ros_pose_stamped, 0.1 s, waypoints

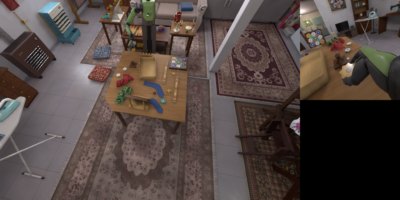R 458 -300 133, 60 44 -67, 60 -80 0, 32, tips 14 15 124, 15 80 125, 6 44 64, -10 42 57. Base. Camera 2179 -139 1482, -49 2 -87, 9 100 -3
pose: {position: {x: 0.4579, y: -0.3001, z: 0.1328}, orientation: {x: -0.867, y: -0.286, z: -0.388, w: 0.128}}
gripper: {position: 0.0316}
thumb: {thumb_x: 0.0144, thumb_y: 0.0149, thumb_z: 0.1242}
index: {index_x: 0.0151, index_y: 0.0795, index_z: 0.1254}
middle: {middle_x: 0.0063, middle_y: 0.0435, middle_z: 0.0642}
ring: {ring_x: -0.0098, ring_y: 0.0415, ring_z: 0.0572}
base: {forward: 0.0000, left: 0.0000, turn_left: 0.000}

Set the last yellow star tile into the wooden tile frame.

pose: {position: {x: 0.4594, y: -0.3014, z: 0.1672}, orientation: {x: -0.862, y: -0.281, z: -0.402, w: 0.131}}
gripper: {position: 0.0168}
thumb: {thumb_x: 0.0159, thumb_y: 0.0330, thumb_z: 0.1213}
index: {index_x: 0.0163, index_y: 0.0617, index_z: 0.1225}
middle: {middle_x: 0.0063, middle_y: 0.0443, middle_z: 0.0630}
ring: {ring_x: -0.0108, ring_y: 0.0430, ring_z: 0.0558}
base: {forward: 0.0002, left: 0.0000, turn_left: -0.001}
